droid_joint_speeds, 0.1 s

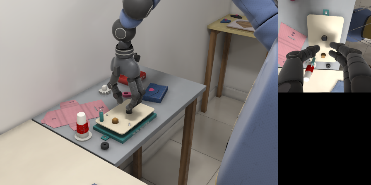R joints 131 11 -110 121 -60 28 22, 548 93 99, 0 -1 -100, -100 2 0, 28, tips 0 -26 176, 15 24 178, -15 25 178. Torso joints 443. Camera -22 822 653, 50 -71 -49, -82 -58 1

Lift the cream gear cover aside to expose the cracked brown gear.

[-0.02, 0.00, -0.01, 0.00, 0.00, -0.02, 0.00, 0.78, 0.000, -0.039, -0.001, 0.000, 0.040, 0.000, 0.000, 0.046, 0.002, -0.001]
